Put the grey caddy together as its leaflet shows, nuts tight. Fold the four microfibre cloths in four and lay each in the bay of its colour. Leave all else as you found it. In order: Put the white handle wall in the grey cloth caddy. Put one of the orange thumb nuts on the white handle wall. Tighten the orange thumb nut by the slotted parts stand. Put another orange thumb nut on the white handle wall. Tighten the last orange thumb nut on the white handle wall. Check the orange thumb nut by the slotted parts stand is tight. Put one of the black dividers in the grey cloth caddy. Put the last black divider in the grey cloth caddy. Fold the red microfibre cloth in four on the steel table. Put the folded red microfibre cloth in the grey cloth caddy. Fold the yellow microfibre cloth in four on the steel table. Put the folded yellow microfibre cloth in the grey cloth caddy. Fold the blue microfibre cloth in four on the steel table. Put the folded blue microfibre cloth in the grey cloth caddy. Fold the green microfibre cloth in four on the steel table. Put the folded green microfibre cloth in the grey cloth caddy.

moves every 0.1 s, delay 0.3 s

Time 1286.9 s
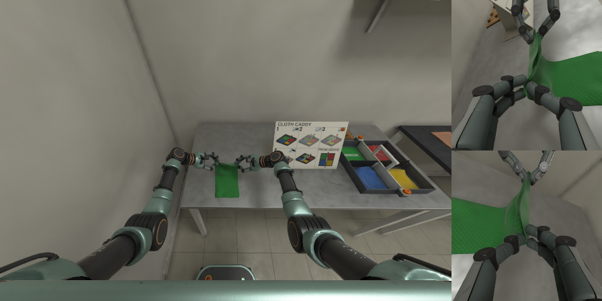C549 R517671373427559535501450587000t500491647i512506647m488506648e560622274 L486668374574559533500550413000t500507643i512492645m488493646e442621275 E500549

R499497494509500500500 L500498490509500500500
R500499488509500500500 L500500484509500500500
R500503482508500500500 L500504478508500500500
R500506477507500500500 L500507473507500500500
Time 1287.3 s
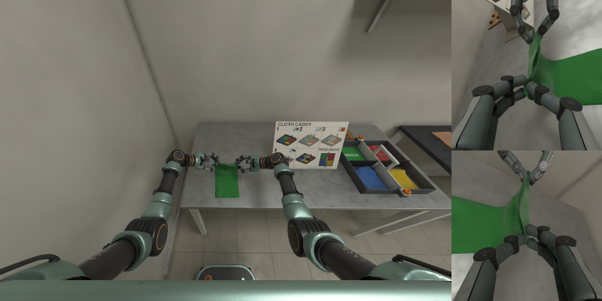C549 R517671372427556539501444583000t500491647i512506647m488506648e559624269 L486667372573556538499557418000t500507643i512492645m488493646e442624269 E500549

R499507474507500500500 L500508471507500500500
R500508474507500500500 L499510471507500500500
R500510475507500500500 L500512473507500499500
R500513477507500500500 L499515475507500499500
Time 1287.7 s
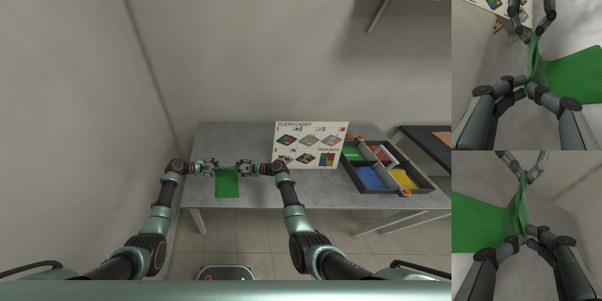C549 R517672365427552545501435576000t500491647i512506647m488506648e559629258 L486669363573552544499565424000t500507643i512492645m488493646e443629256 E500549

R499516478507500500500 L500518477507500500500
R499517480508500500500 L500519478507500500500
R500518479508500500500 L500520477508500500500
R500519481507500500500 L499522479508500500500
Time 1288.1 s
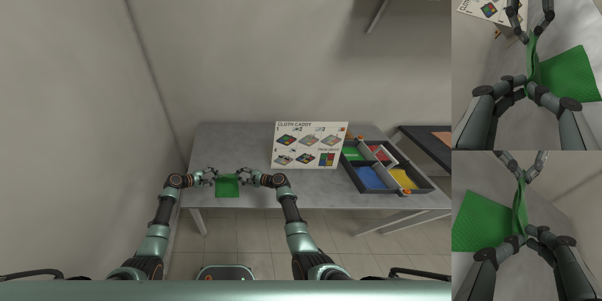C549 R517676357427548549501429570000t500491647i512506647m488506648e559631250 L486674354573548549500572430000t500507643i512492645m488493646e443632248 E500549

R500520484507500500500 L499523483507500500500
R500523485507500500500 L499525485506500500500
R500522487507500500500 L500525486506500500500
R500518489506500500500 L500521487506500500500
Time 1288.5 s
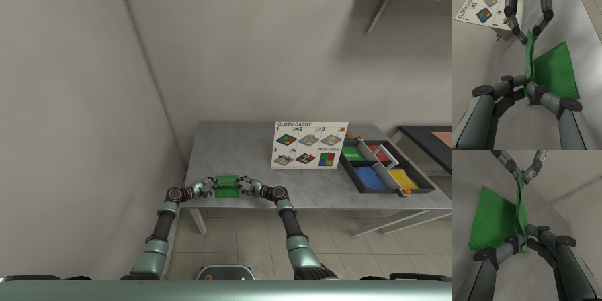C549 R517685348427542554500421562000t500491647i512506647m488506648e559633242 L486684345573542554499579439000t500507643i512492645m488493646e443633238 E500549

R500514491504500500500 L500515490505500500500
R500508494 L500508494
R500502497501500500500
L500499499
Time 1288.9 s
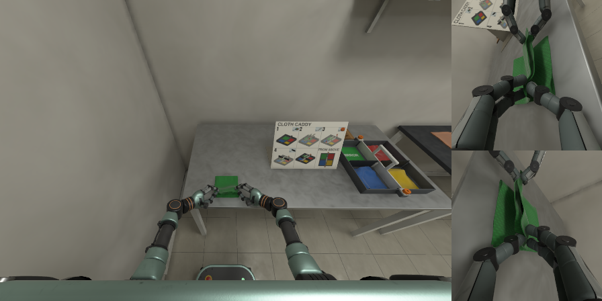C549 R517693344427537558501416554000t500491647i512506647m488506648e559633240 L486693340573537557499584446000t500507643i512492645m488493646e442633237 E500549

hold
Lt500489495
R500498499499500500500t500508496i500495497m500494497 L500498499499500500500t500492497i500506498m500507497
R500497499t500503498i500499499m500499499 L500497499498500500500t500501500i500499500m500499499
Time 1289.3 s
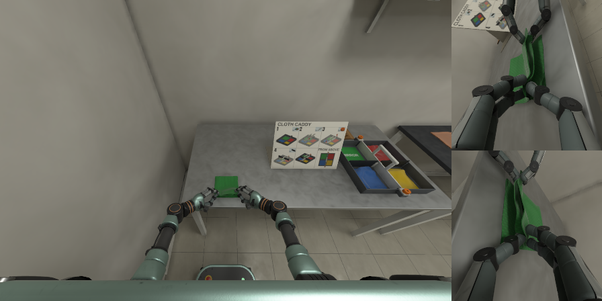C549 R517695343427536558501415553000t500491647i512506647m488506648e559633240 L486695339573536558499585447000t500507643i512492645m488493646e442633237 E500549

R500497499498500500500t500496499i500507499m500506499 L500497499497500499500t500507502i500495502m500494501
R500497498497500500500t500499499i500503499m500503499 L500498498t500509502i500494502m500493501
Rt500492499i500510499m500510499 L500497498498500500500t500510502i500492501m500491501
R500498498498499499500t500494500i500507500m500507500 L500497498498501500500t500505500i500495500m500495500
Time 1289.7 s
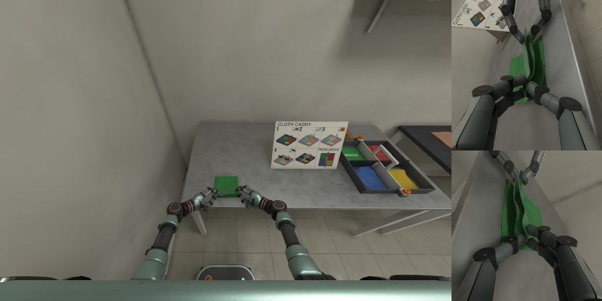C549 R517694343427537558501416555001t500490646i512508647m488508647e559633240 L486694339573538557500584445000t500509644i512491646m488492646e442633237 E500549

R500498499m500505500 Lt500502500
L499499499499500500500
hold
hold
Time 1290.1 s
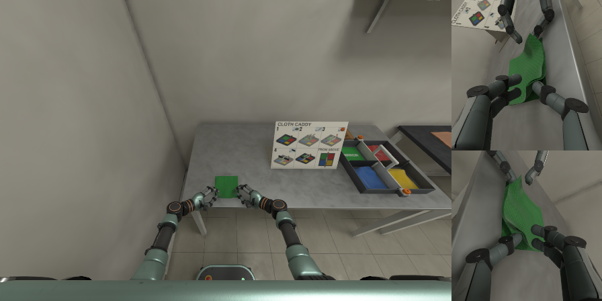C549 R517694342427540556499418557015t500483646i512516646m488516647e559633239 L486693339574539555499582443016t500517645i512484647m488484646e442633236 E500549

R507497496497501501500t500498500i500502500m500502500 L493498496497500500500t500502500i500498500m500498500
R514496492494501501500 L486497493494500500500
R516492491491501500500 L483493491491499501500
R514488492489501500500 L486488492490499501500
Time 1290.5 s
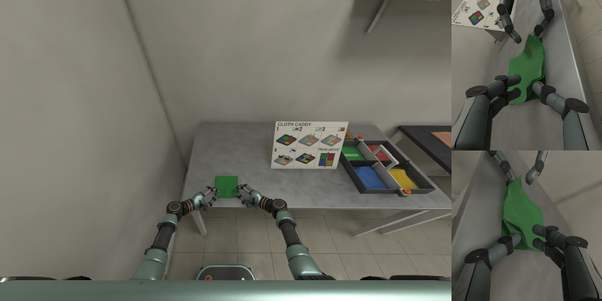C549 R518694342427540556500419558017t500482646i512517646m488516647e560633239 L485693338574540555500581441017t500517645i512483647m488484646e442633236 E500549

R510483495489501499500 L490483496489499501500
R507482498489501499500 L494482499489499501500
R504483500490501499500 L497483500491499501500
R503487500493501499500 L498487500493499501500
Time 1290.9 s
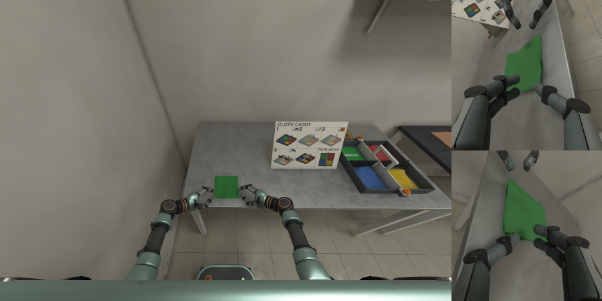C549 R523690339428548551501428569020t500481646i512518646m488518647e564633235 L479690336572548549499572431020t500519645i512482647m488482646e438633233 E500549

R501492499496501499500 L498493499496499501500
hold
hold
hold
